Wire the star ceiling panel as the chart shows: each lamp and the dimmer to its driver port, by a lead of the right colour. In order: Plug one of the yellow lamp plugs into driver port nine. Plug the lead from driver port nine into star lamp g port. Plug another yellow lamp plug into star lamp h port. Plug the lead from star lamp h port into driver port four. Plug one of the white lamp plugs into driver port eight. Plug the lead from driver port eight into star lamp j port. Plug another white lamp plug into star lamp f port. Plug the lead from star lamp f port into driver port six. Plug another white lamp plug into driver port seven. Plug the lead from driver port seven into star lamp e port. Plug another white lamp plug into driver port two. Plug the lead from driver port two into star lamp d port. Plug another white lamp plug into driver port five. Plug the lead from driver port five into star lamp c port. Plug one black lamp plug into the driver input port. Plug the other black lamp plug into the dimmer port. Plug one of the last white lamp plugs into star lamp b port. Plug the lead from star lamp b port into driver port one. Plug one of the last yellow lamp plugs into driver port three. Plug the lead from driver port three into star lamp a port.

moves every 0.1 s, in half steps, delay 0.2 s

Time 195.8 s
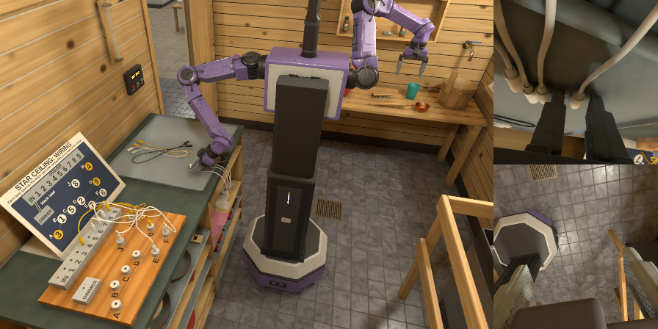C537 R700662647500600500597500475094e624577628 L440745564432573498502500400024e438653618

hold
hold
hold
hold
L500482500
L498458500
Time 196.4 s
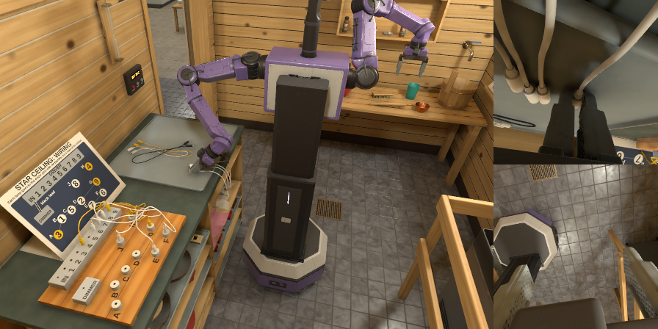C537 R700662647500600500597500475094e624577628 L440745564432573499502500400011e438653618

L489420504
L476390507
L467370511
L459362511
L456360513
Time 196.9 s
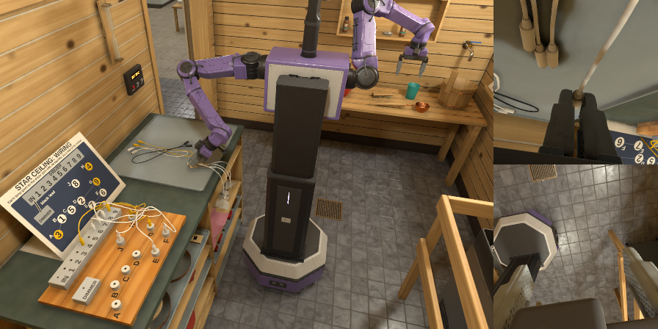C537 R700662647500600500597500475094e624577628 L437729564432573498502499400011e437647628

L456366513
L463386510
L472414508
L483448504
hold
